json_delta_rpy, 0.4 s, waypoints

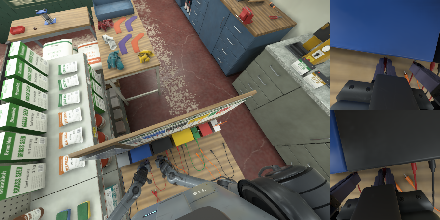R 196 40 65, 36 17 -92, 0 -98 -18, 11. L 195 144 64, 36 -17 -92, 0 -98 18, 11. Base. Camera 213 -19 1061, 34 -12 -93, -33 -94 0

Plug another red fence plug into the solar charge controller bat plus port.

{"right": {"position": {"x": 18.2, "y": -0.1, "z": 1.6}, "rotation": {"roll": -0.1, "pitch": -1.4, "yaw": -0.6}, "grip": 0.00}, "left": {"position": {"x": 19.7, "y": 1.0, "z": 1.9}, "rotation": {"roll": 0.1, "pitch": -1.3, "yaw": 0.7}, "grip": 0.00}}
